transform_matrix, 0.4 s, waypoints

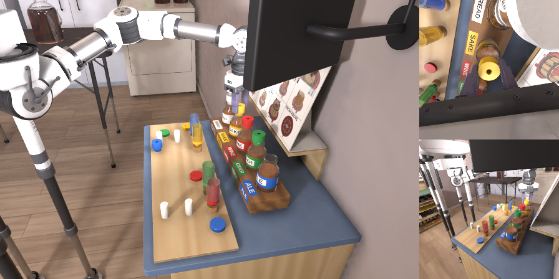R 802 205 160, 1 0 -100, 73 69 1, 35. Base. Camera 674 -652 606, 3 83 -56, 100 -3 1
matrix: -0.687 0.726 0.011 0.802 0.726 0.687 0.003 0.205 -0.005 0.010 -1.000 0.160; gripper: 0.035
base: 0.000 0.000 0.000

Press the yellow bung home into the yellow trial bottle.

matrix: -0.544 0.839 0.003 0.803 0.839 0.544 0.004 0.206 0.002 0.005 -1.000 0.161; gripper: 0.029
